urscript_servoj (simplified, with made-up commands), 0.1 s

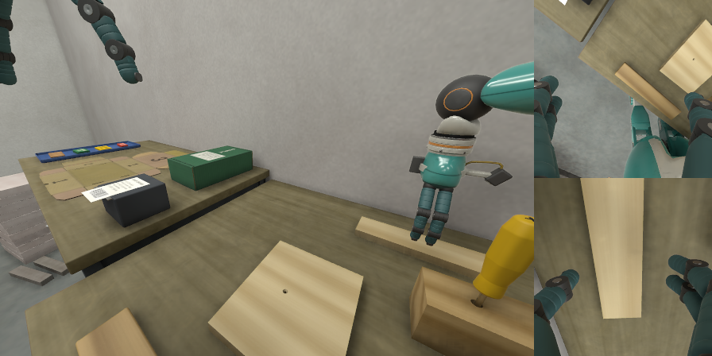R joints 70 60 -66 77 83 -80 -112, 534 -326 834, -1 -1 -100, -81 59 0, 93, tips 0 -56 146, 12 54 147, -12 54 147. L joints 90 68 -51 106 -77 108 -29, 431 221 1099, 0 0 -100, 0 -100 0, 126, tips 0 75 145, 12 -74 147, -12 -74 147. Torso joints 476. Base. Head 0 22. Camera 201 0 1066, 93 0 -38, 0 -100 0
right: servoj([1.2291, 1.0453, -1.1506, 1.3444, 1.4471, -1.3963, -1.9612])
right: rq_move(67)
right: set_thumb([0.000, -0.056, 0.146])
right: set_index([0.012, 0.054, 0.147])
right: set_middle([-0.012, 0.054, 0.147])
left: servoj([1.5774, 1.1820, -0.8881, 1.8467, -1.3484, 1.8783, -0.5033])
left: rq_move(0)
left: set_thumb([0.000, 0.075, 0.145])
left: set_index([0.012, -0.074, 0.147])
left: set_middle([-0.012, -0.074, 0.147])
set_torso([0.476])
set_base([0.000, 0.000, 0.0000])
set_head([-0.0001, 0.3847])

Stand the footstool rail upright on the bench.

right: servoj([1.2204, 1.0247, -1.1537, 1.2964, 1.4374, -1.3775, -1.9905])
right: rq_move(66)
right: set_thumb([0.000, -0.056, 0.145])
right: set_index([0.012, 0.055, 0.147])
right: set_middle([-0.012, 0.055, 0.147])
set_base([0.000, 0.000, -0.0002])
